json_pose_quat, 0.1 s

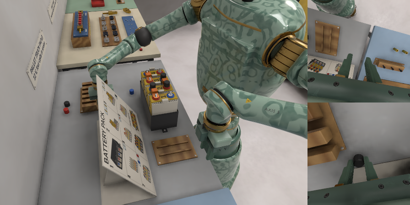R 584 -195 30, 4 20 -98, -98 18 0, 26. L 365 301 215, 0 0 -100, 17 99 0, 32. Base. Camera 675 588 772, -30 -67 -68, -91 40 1
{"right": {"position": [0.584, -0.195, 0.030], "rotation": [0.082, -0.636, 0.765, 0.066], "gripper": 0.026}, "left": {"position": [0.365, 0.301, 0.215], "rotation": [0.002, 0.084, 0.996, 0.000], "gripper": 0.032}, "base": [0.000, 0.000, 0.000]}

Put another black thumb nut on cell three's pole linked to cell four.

{"right": {"position": [0.583, -0.195, 0.072], "rotation": [0.083, -0.646, 0.756, 0.061], "gripper": 0.000}, "left": {"position": [0.364, 0.301, 0.216]}}
